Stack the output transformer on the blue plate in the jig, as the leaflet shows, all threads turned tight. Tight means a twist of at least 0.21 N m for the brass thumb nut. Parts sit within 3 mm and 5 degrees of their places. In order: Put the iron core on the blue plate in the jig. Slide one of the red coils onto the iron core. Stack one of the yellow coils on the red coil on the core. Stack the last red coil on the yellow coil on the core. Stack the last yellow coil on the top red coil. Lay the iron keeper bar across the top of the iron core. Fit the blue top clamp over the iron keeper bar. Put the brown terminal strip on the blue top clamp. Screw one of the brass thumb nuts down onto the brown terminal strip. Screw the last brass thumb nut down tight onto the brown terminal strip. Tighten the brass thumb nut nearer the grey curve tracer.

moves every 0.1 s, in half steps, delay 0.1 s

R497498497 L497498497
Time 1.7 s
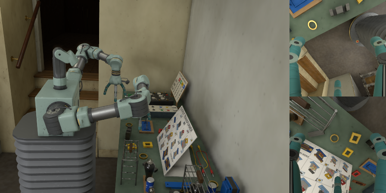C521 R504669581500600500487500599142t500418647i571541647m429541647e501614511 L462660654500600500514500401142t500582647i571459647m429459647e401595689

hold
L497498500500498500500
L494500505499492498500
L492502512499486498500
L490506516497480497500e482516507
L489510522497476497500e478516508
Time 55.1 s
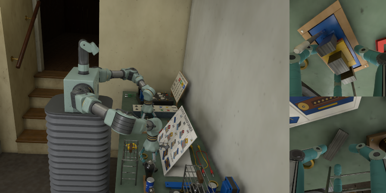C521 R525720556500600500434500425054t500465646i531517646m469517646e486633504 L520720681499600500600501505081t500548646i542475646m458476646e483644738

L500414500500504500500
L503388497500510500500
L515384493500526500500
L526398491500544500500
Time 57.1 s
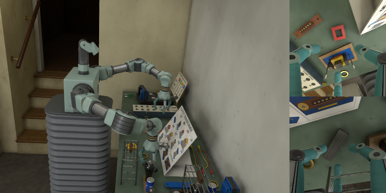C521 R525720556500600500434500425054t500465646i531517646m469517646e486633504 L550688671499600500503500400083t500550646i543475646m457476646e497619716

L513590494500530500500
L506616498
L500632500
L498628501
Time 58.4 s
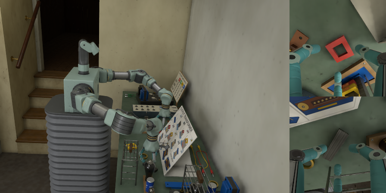C521 R525720556500600500434500425054t500465646i531517646m469517646e486633504 L553721670500600500486500401083t500550646i543475646m457476646e500639712

L497544503
L497544503
L498528501
L498514501
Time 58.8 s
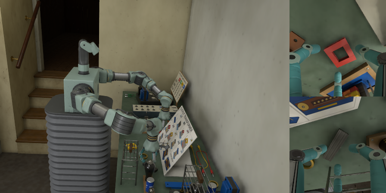C521 R525720556500600500434500425054t500465646i531517646m469517646e486633504 L553728670499600500486500401083t500550646i543475646m457476646e501644711

hold
L496498501t500496500i496502500m504502500
Lt500495500m505502500
Lt500495500i495502500
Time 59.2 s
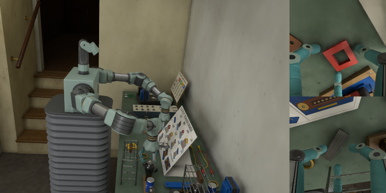C521 R525720556500600500434500425054t500465646i531517646m469517646e486633504 L553729670500600500486500401080t500548646i542476646m458476646e501644710

Lt500495500i496502500m504502500
Lt500496500i496502500m504502500
Lt500496500i496503500m504503500
Lt500500501i499501500m501501500
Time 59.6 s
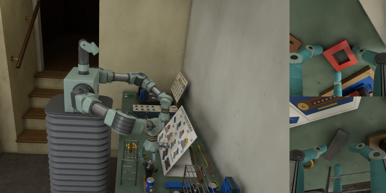C521 R525720556500600500434500425054t500465646i531517646m469517646e486633504 L553729670500600500486500401070t500542646i538478646m463478647e501644711

Lt500495500i493504499m507504499
Lt500489498i486508497m514508497
Lt500486496i482510495m518510495
hold
Lt500488497
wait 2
L494476502499506498500
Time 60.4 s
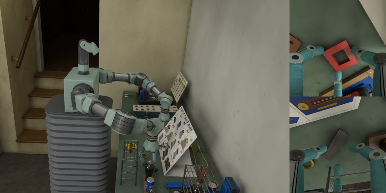C521 R525720556500600500434500425054t500465646i531517646m469517646e486633504 L553729670500600500486500401066t500540646i536479646m464479646e501644711

L489456506499514498500
L477436514499532498500
L464432519500548500500
L455436524500562500500
